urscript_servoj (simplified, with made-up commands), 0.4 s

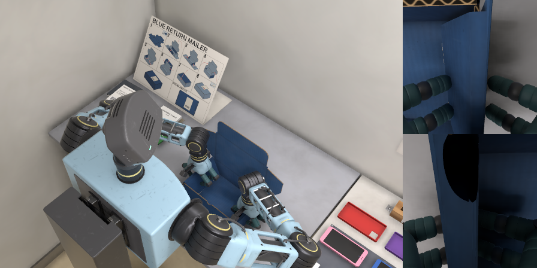R joints 50 41 -84 104 54 -81 -23, 388 -150 -2, 0 -6 -100, 3 100 -6, 3, tips 19 -8 107, 19 11 107, -19 11 107, -19 -8 106. L joints 48 33 -78 102 56 -82 -25, 393 80 22, -1 -6 -100, 4 100 -6, 34, tips 18 25 109, 19 -25 109, -19 -25 109, -19 25 109. Torso joints 802. Base. Camera -309 -546 1410, 48 43 -77, 66 -75 0
right: servoj([0.8753, 0.7184, -1.4697, 1.8182, 0.9474, -1.4081, -0.4002])
right: rq_move(249)
right: set_thumb([0.019, -0.008, 0.107])
right: set_index([0.019, 0.011, 0.107])
right: set_middle([-0.019, 0.011, 0.107])
right: set_ring([-0.019, -0.008, 0.106])
left: servoj([0.8449, 0.5772, -1.3662, 1.7875, 0.9726, -1.4376, -0.4394])
left: rq_move(178)
left: set_thumb([0.018, 0.025, 0.109])
left: set_index([0.019, -0.025, 0.109])
left: set_middle([-0.019, -0.025, 0.109])
left: set_ring([-0.019, 0.025, 0.109])
set_torso([0.802])
set_base([0.000, 0.000, 0.0000])

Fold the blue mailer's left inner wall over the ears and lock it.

right: servoj([0.8678, 0.7086, -1.4772, 1.7897, 0.9433, -1.3982, -0.4080])
right: rq_move(255)
right: set_thumb([0.019, 0.001, 0.100])
right: set_index([0.019, -0.005, 0.094])
right: set_middle([-0.019, -0.004, 0.094])
right: set_ring([-0.019, 0.005, 0.095])
left: servoj([0.8579, 0.5314, -1.3926, 1.7475, 0.9453, -1.4848, -0.4187])
left: set_index([0.019, -0.026, 0.110])
left: set_middle([-0.019, -0.025, 0.110])
left: set_ring([-0.019, 0.025, 0.110])
set_torso([0.801])
set_base([0.000, 0.000, 0.0001])
